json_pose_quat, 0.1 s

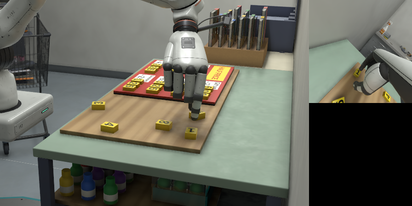R 770 -175 937, 2 -2 -100, 25 -97 2, 28, tips 21 32 176, 21 101 178, 9 61 105, -14 57 94, -30 56 84. Base. Camera 949 -1244 1319, -24 91 -33, 96 26 2
{"arm": {"position": [0.770, -0.175, 0.937], "rotation": [0.011, 0.992, 0.126, 0.010], "gripper": 0.028, "thumb": [0.021, 0.032, 0.176], "index": [0.021, 0.101, 0.178], "middle": [0.009, 0.061, 0.105], "ring": [-0.014, 0.057, 0.094], "little": [-0.030, 0.056, 0.084]}, "base": [0.000, 0.000, 0.000]}

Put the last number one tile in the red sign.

{"arm": {"position": [0.773, -0.205, 0.928], "rotation": [0.016, 0.998, 0.056, 0.005], "thumb": [0.021, 0.032, 0.177], "index": [0.021, 0.100, 0.178], "middle": [0.008, 0.062, 0.105]}}
